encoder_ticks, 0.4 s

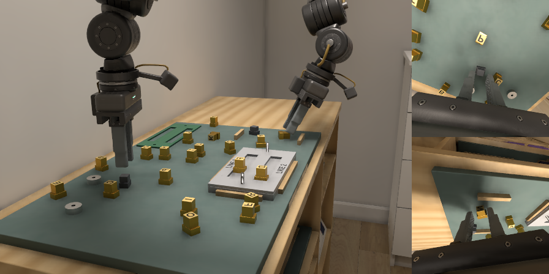R joints 105 36 -140 141 -39 -46 150, 409 -229 44, 41 19 -89, -41 91 0, 28. L joints 104 12 -126 80 -59 19 -2, 600 166 71, 0 0 -100, -34 94 0, 23. Torso joints 740. Base. Camera 165 732 307, 42 -86 -28, -90 -43 -3
3238,2461,459,3656,1606,1523,3751,28,3227,2190,609,2956,1375,2259,2028,23,740,0,0,2048

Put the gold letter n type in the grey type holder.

3183,2486,512,3640,1570,1513,3734,0,3227,2190,609,2956,1376,2259,2028,23,740,0,0,2048
